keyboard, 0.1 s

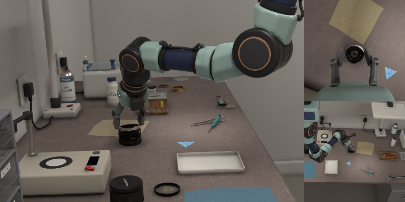R -81 360 1206, -17 84 51, 94 -1 34, 57. Base. Camera 421, -1 25 97, 100 5 0

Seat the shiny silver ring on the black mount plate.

> f1 w1 x6
